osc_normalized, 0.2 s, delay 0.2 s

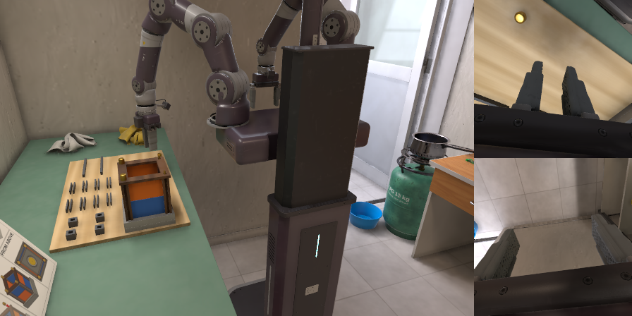R 344 -62 213, 0 0 -100, 0 100 0, 94. L 300 409 108, -2 0 -100, -93 -36 2, 28. Base. Camera -858 496 563, 86 -31 -41, -34 -94 1

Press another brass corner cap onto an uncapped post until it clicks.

[0.003, -0.001, -0.001, 0.000, 0.000, 0.000, -1.00, 0.135, -0.039, -0.137, 0.001, 0.001, 0.083, 0.41, 0.000, 0.000, 0.000]
